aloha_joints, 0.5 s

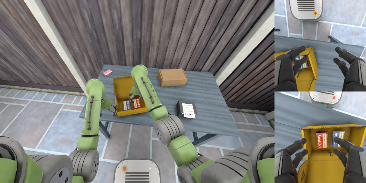R joints -22 4 70 34 51 -136 -26, 531 -12 921, 1 0 -100, -17 99 0, 74, tips 18 -45 147, 18 45 147, -18 45 147, -18 -45 147. L joints 0 -38 89 62 60 -147 -32, 427 198 921, 0 0 -100, 2 100 0, 80, tips 18 48 147, 18 -48 147, -18 -48 147, -18 48 147. Torso joints 713. Base. Head 0 52. Camera 108 1 1553, 61 0 -79, 0 -100 0
[0.001, -0.670, 1.552, 1.085, 1.040, -2.569, -0.553, 0.64, 0.018, 0.048, 0.147, 0.018, -0.048, 0.147, -0.018, -0.048, 0.147, -0.018, 0.048, 0.147, -0.391, 0.064, 1.219, 0.586, 0.887, -2.366, -0.461, 0.59, 0.018, -0.045, 0.147, 0.018, 0.045, 0.147, -0.018, 0.045, 0.147, -0.018, -0.045, 0.147, 0.713, 0.000, 0.000, 0.000, -0.001, 0.908]

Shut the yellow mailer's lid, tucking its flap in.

[0.174, -0.516, 1.338, 1.181, 1.200, -2.466, -1.437, 0.66, 0.018, 0.050, 0.147, 0.018, -0.049, 0.147, -0.018, -0.050, 0.147, -0.018, 0.050, 0.147, -0.430, -0.180, 1.570, 0.674, 0.821, -2.325, 0.331, 0.33, 0.018, -0.031, 0.146, 0.018, 0.029, 0.146, -0.018, 0.029, 0.146, -0.018, -0.029, 0.146, 0.714, 0.000, 0.000, 0.000, 0.000, 0.908]
